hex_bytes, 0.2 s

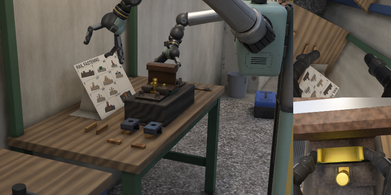R 103 546 2220, -27 74 -61, -91 1 41, 68, tips 0 -47 145, 23 87 141, 0 39 146, -23 78 145. L -182 310 1628, -56 82 7, -83 -56 -6, 72, tips 0 46 145, 23 -102 130, 0 -44 147, -23 -102 129. Base. Camera 752, 0 30 95, 100 0 0

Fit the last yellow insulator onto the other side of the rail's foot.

7EA80F82C8077C780F9578008008008008008008007F97F48008008008008008008008008006E4800800800800800800800800800800800800800800800
